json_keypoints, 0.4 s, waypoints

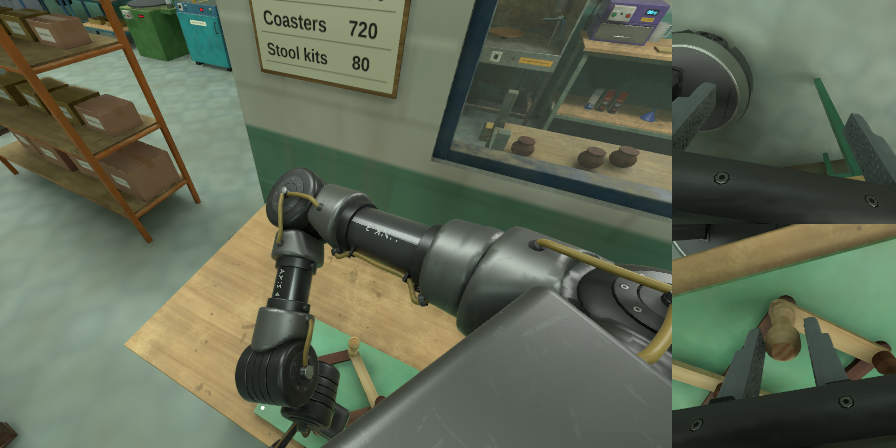R 230 -68 91, 0 1 -100, 86 50 0, 34. L 331 450 163, 0 0 -100, 99 13 0, 110. Base. Camera 118 -41 765, 59 -36 -72, -52 -85 0
{"right": {"points": [230.1, -68.9, 210.9, 206.8, -81.8, 90.8, 253.6, -54.5, 91.0]}, "left": {"points": [331.3, 450.1, 283.0, 395.7, 458.6, 163.0, 266.7, 442.3, 163.0]}, "base": [0.0, 0.0, 0.000]}

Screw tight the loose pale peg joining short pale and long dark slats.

{"right": {"points": [229.6, -68.1, 210.9, 227.3, -95.0, 90.9, 233.0, -41.0, 90.9]}, "left": {"points": [331.4, 449.7, 283.1, 395.8, 458.3, 163.0, 266.8, 442.0, 163.1]}, "base": [-0.3, 0.0, 0.000]}
